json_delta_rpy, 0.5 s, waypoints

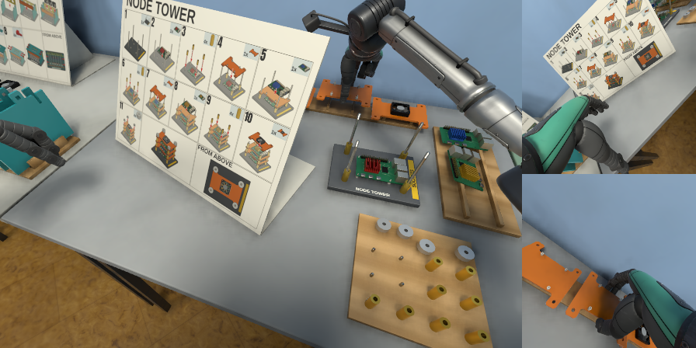R 759 -144 59, 2 -1 -100, 97 -26 2, 53, tips 15 13 124, 24 81 125, 6 81 125, -10 42 56, -22 42 51. L 384 372 122, 0 0 -100, -88 48 1, 96, tips 15 12 123, 21 -106 124, 4 -106 125, -13 -107 122, -28 -104 102. Base. Head 5 34. Camera 198 8 381, 65 7 -75, 8 -100 -2

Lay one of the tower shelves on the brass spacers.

{"right": {"position": {"x": -165.2, "y": -40.5, "z": 79.5}, "rotation": {"roll": 0.3, "pitch": -0.5, "yaw": 2.8}, "grip": 0.40, "thumb": {"thumb_x": 0.9, "thumb_y": 9.4, "thumb_z": -0.9}, "index": {"index_x": -0.8, "index_y": -4.5, "index_z": 0.0}, "middle": {"middle_x": -0.1, "middle_y": -4.6, "middle_z": -0.7}, "ring": {"ring_x": -0.1, "ring_y": 0.2, "ring_z": -0.2}, "little": {"little_x": 0.3, "little_y": 0.0, "little_z": 0.0}}, "left": {"position": {"x": -0.2, "y": -0.2, "z": 0.4}}, "base": {"forward": 0.2, "left": 0.0, "turn_left": 0.0}}
